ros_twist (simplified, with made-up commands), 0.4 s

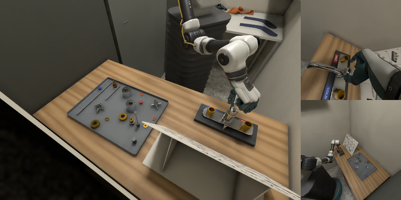R 611 -200 134, 0 0 -100, 93 36 0, 32, tips 15 15 124, 15 79 125, 6 43 74, -10 40 65, -21 39 59. Base. Camera 808 -639 589, -61 20 -76, 36 93 -4

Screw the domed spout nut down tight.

twist: {linear: {x: 0.004, y: -0.014, z: 0.002}, angular: {x: 0.00, y: 0.00, z: 0.43}}
gripper: {position: 0.032}
thumb: {thumb_x: 0.000, thumb_y: 0.000, thumb_z: 0.000}
index: {index_x: 0.000, index_y: 0.000, index_z: 0.000}
middle: {middle_x: 0.000, middle_y: 0.000, middle_z: 0.000}
ring: {ring_x: 0.000, ring_y: 0.000, ring_z: 0.000}
little: {little_x: 0.000, little_y: 0.000, little_z: 0.000}
cmd_vel: {linear: {x: 0.000, y: 0.000}, angular: {z: 0.002}}
